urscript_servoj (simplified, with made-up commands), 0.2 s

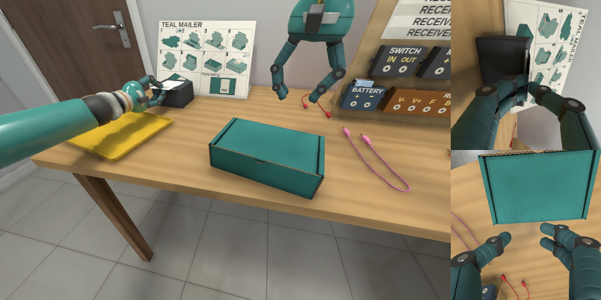R joints 128 18 -146 69 -18 50 133, 547 -56 157, 3 1 -100, 24 97 1, 40, tips 0 -29 145, 12 28 147, -12 28 147. L joints 37 30 -8 52 -37 11 -111, 723 363 77, 98 -15 -9, 9 0 100, 0, tips 0 10 145, 12 -3 146, -12 -3 146. Torso joints 483. Base. Head 12 38. Camera 193 18 271, 77 16 -62, 21 -98 0
right: servoj([2.2258, 0.3216, -2.5435, 1.2033, -0.3182, 0.8697, 2.3274])
right: rq_move(174)
right: set_thumb([0.000, -0.029, 0.145])
right: set_index([0.012, 0.028, 0.147])
right: set_middle([-0.012, 0.028, 0.147])
left: servoj([0.6543, 0.5170, -0.1405, 0.8999, -0.6520, 0.2006, -1.9407])
left: rq_move(255)
left: set_thumb([0.000, 0.010, 0.145])
left: set_index([0.012, -0.003, 0.146])
left: set_middle([-0.012, -0.003, 0.146])
set_torso([0.483])
set_base([0.000, 0.000, 0.0000])
set_head([0.2080, 0.6657])

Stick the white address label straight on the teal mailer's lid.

right: servoj([2.2263, 0.3215, -2.5435, 1.2043, -0.3182, 0.8692, 2.3278])
right: set_thumb([0.000, -0.030, 0.146])
right: set_index([0.012, 0.027, 0.147])
left: servoj([0.6465, 0.5543, -0.1872, 0.9509, -0.6431, 0.1601, -1.8920])
left: set_thumb([0.000, -0.004, 0.138])
left: set_index([0.012, 0.009, 0.140])
left: set_middle([-0.012, 0.008, 0.141])
set_base([0.000, 0.000, 0.0001])
set_head([0.2053, 0.6666])
